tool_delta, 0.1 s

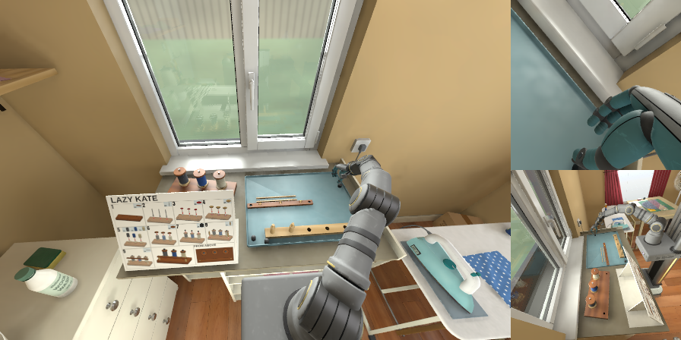R 419 641 604, 0 100 0, -15 0 99, 30, tips 13 18 105, 18 61 105, 3 60 105. Base. Camera 718, 0 69 72, 100 0 0

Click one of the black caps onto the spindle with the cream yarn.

R461495520500500502501t500499500i501500500m500500500
